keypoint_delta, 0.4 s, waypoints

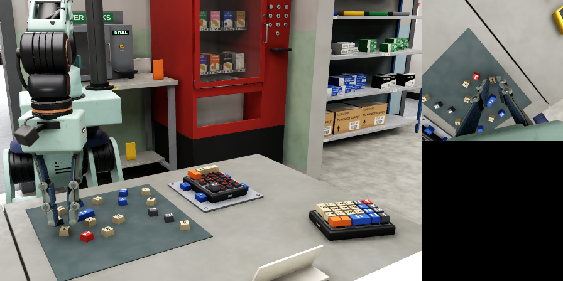R -262 342 701, 0 100 0, -99 0 -10, 22. Camera 385, 0 28 96, 100 0 0

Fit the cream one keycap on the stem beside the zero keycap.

R500516500501499498501499498
